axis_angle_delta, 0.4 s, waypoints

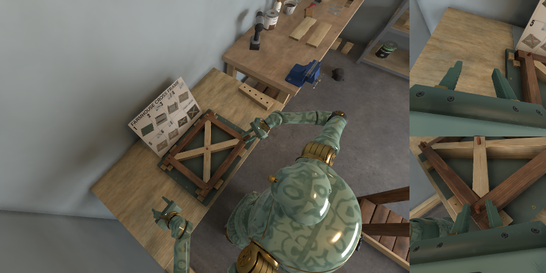R 393 -265 911, 41 71 -58, 87 -50 0, 31. L 516 318 997, 82 0 -58, 0 -100 0, 60. Base. Camera 247 231 1912, 31 -32 -89, -79 -62 -5

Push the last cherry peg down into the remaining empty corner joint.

right position: -0.2 -0.2 1.0; rotation: -0.73 0.67 -0.10 0.4
left position: 0.0 0.0 0.0
base: 0.0 0.0 0.0
